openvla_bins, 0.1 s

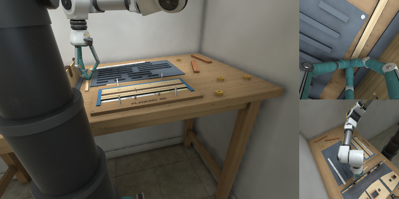R -283 -102 699, -5 85 52, -97 8 -21, 0, tips 0 -4 199, 5 4 200, -5 4 200. Base. Camera 1070, -6 -87 -49

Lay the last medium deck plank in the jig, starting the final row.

129 130 124 128 128 128 0 128 128 128 128 128 128 128 128 128 128 128 128
